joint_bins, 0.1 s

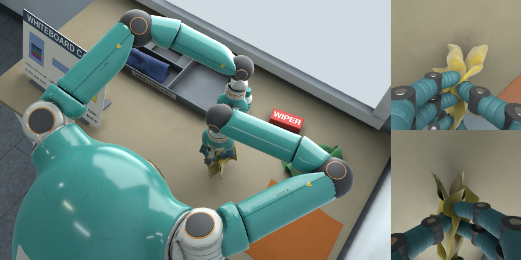R joints 107 58 -72 133 89 -87 -9, 368 -85 145, 10 3 -99, -31 95 0, 0, tips 0 -10 144, 12 6 144, -12 5 146. L joints 134 29 -109 78 -39 70 -14, 446 -62 145, -32 -10 -94, 30 -95 0, 0, tips 0 9 144, 12 -4 146, -12 -4 145. Torso joints 408. Base. Camera -176 -375 1264, 44 30 -85, 60 -80 3

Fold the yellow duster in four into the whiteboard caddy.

128 128 128 128 128 128 128 1 128 128 128 128 128 128 128 128 128 128 128 128 128 128 128 128 0 128 128 128 128 128 128 128 128 128 128 128 128 128
